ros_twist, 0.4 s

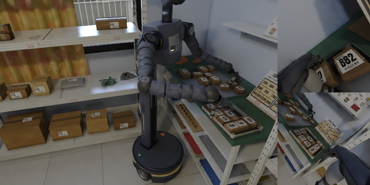R 559 -194 296, 3 13 -99, 23 96 14, 96, tips 15 -12 123, 21 106 124, 4 106 125, -13 107 122, -28 104 102. L 397 675 43, 0 1 -100, -53 -85 -1, 70, tips 16 -3 124, 21 -89 125, 4 -89 125, -13 -87 122, -27 -88 110. Base. Camera 807 -1077 940, -60 61 -52, 73 68 -4

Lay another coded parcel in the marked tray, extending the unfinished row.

right_twist: {linear: {x: 0.000, y: 0.000, z: 0.000}, angular: {x: 0.00, y: 0.00, z: 0.00}}
right_gripper: {position: 0.096}
right_thumb: {thumb_x: 0.000, thumb_y: 0.000, thumb_z: 0.000}
right_index: {index_x: 0.000, index_y: 0.000, index_z: 0.000}
right_middle: {middle_x: 0.000, middle_y: 0.000, middle_z: 0.000}
right_ring: {ring_x: 0.000, ring_y: 0.000, ring_z: 0.000}
right_little: {little_x: 0.000, little_y: 0.000, little_z: 0.000}
left_twist: {linear: {x: 0.000, y: 0.000, z: 0.012}, angular: {x: 0.00, y: 0.00, z: 0.00}}
left_gripper: {position: 0.054}
left_thumb: {thumb_x: 0.000, thumb_y: -0.016, thumb_z: -0.001}
left_index: {index_x: 0.000, index_y: 0.011, index_z: 0.000}
left_middle: {middle_x: 0.000, middle_y: 0.007, middle_z: 0.000}
left_ring: {ring_x: 0.000, ring_y: 0.000, ring_z: 0.000}
left_little: {little_x: 0.000, little_y: 0.000, little_z: 0.000}
cmd_vel: {linear: {x: 0.000, y: 0.000}, angular: {z: 0.000}}
